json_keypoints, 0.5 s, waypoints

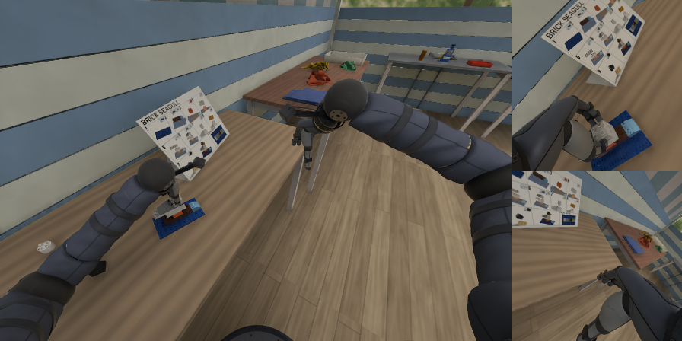R 548 -195 242, 0 0 -100, 100 0 0, 96, tips 15 -12 123, 21 106 124, 4 106 125, -13 107 122, -28 104 102. L 541 213 95, 0 0 -100, -87 -49 0, 27, tips 15 -24 124, 24 -66 125, 6 -65 125, -10 -43 56, -22 -42 51. Base. Camera 133 -10 562, 74 -8 -67, -11 -99 0
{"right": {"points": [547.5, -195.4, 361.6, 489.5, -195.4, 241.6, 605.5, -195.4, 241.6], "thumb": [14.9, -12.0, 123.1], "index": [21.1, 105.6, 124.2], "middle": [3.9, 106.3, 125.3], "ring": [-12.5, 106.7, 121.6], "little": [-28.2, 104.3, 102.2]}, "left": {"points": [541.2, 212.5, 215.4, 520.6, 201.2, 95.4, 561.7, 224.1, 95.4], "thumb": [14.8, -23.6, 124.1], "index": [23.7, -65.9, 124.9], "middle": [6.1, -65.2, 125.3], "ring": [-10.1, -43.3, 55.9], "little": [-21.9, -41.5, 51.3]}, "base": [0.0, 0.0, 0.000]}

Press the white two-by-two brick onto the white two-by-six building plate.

{"right": {"points": [547.4, -195.6, 361.6, 489.3, -195.6, 241.6, 605.3, -195.6, 241.6]}, "left": {"points": [540.4, 212.5, 208.8, 526.6, 205.1, 88.8, 553.9, 220.3, 88.8], "thumb": [16.8, -49.6, 116.0], "index": [22.7, -54.9, 121.8], "middle": [6.1, -52.3, 119.2], "ring": [-10.1, -43.3, 56.9], "little": [-21.2, -40.7, 52.0]}}
